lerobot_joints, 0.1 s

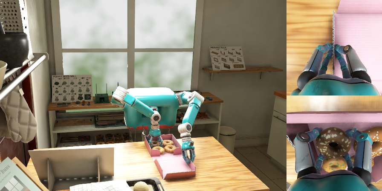R joints 118 31 -108 107 109 -55 42, 386 -32 22, 1 1 -100, 69 73 1, 84, tips 0 -50 124, 44 0 123, 0 47 123, -47 0 123. L joints 112 26 -126 62 -77 39 18, 694 128 35, 53 3 -85, 63 -69 37, 2, tips 0 7 123, 9 0 124, 0 -9 122, -8 0 123. Torso joints 309. Base. Camera 2160 -434 891, -95 17 -27, 17 99 2
{"right_j1.pos": 118.4, "right_j2.pos": 30.6, "right_j3.pos": -108.1, "right_j4.pos": 106.9, "right_j5.pos": 109.1, "right_j6.pos": -54.7, "right_j7.pos": 41.9, "right_grip.pos": 67, "right_thumb_x.pos": 0.0, "right_thumb_y.pos": -50.5, "right_thumb_z.pos": 123.9, "right_index_x.pos": 44.3, "right_index_y.pos": 0.0, "right_index_z.pos": 123.0, "right_middle_x.pos": 0.0, "right_middle_y.pos": 46.9, "right_middle_z.pos": 123.3, "right_ring_x.pos": -47.1, "right_ring_y.pos": 0.0, "right_ring_z.pos": 123.1, "left_j1.pos": 112.4, "left_j2.pos": 25.5, "left_j3.pos": -126.4, "left_j4.pos": 62.5, "left_j5.pos": -77.4, "left_j6.pos": 38.8, "left_j7.pos": 18.5, "left_grip.pos": 2, "left_thumb_x.pos": 0.0, "left_thumb_y.pos": 7.0, "left_thumb_z.pos": 123.2, "left_index_x.pos": 8.5, "left_index_y.pos": 0.0, "left_index_z.pos": 123.8, "left_middle_x.pos": 0.0, "left_middle_y.pos": -8.7, "left_middle_z.pos": 122.4, "left_ring_x.pos": -7.6, "left_ring_y.pos": 0.0, "left_ring_z.pos": 123.4, "t1.pos": 309.0, "forward.pos": 0.0, "left.pos": 0.0, "turn_left.pos": 0.0}

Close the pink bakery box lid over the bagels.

{"right_j1.pos": 118.4, "right_j2.pos": 30.7, "right_j3.pos": -108.2, "right_j4.pos": 107.1, "right_j5.pos": 108.9, "right_j6.pos": -54.7, "right_j7.pos": 41.9, "right_grip.pos": 55, "right_thumb_x.pos": 0.0, "right_thumb_y.pos": -44.7, "right_thumb_z.pos": 123.9, "right_index_x.pos": 30.3, "right_index_y.pos": 1.0, "right_index_z.pos": 121.4, "right_middle_x.pos": -1.0, "right_middle_y.pos": 32.9, "right_middle_z.pos": 122.3, "right_ring_x.pos": -33.1, "right_ring_y.pos": 1.0, "right_ring_z.pos": 122.1, "left_j1.pos": 112.3, "left_j2.pos": 25.5, "left_j3.pos": -126.3, "left_j4.pos": 62.4, "left_j5.pos": -77.3, "left_j6.pos": 38.9, "left_j7.pos": 18.3, "left_grip.pos": 0, "left_thumb_x.pos": 0.0, "left_thumb_y.pos": -5.0, "left_thumb_z.pos": 116.3, "left_index_x.pos": -9.4, "left_index_y.pos": 3.0, "left_index_z.pos": 112.8, "left_middle_x.pos": 0.0, "left_middle_y.pos": 4.3, "left_middle_z.pos": 114.3, "left_ring_x.pos": 9.4, "left_ring_y.pos": 3.0, "left_ring_z.pos": 113.3, "t1.pos": 309.0, "forward.pos": 0.0, "left.pos": 0.0, "turn_left.pos": 0.0}
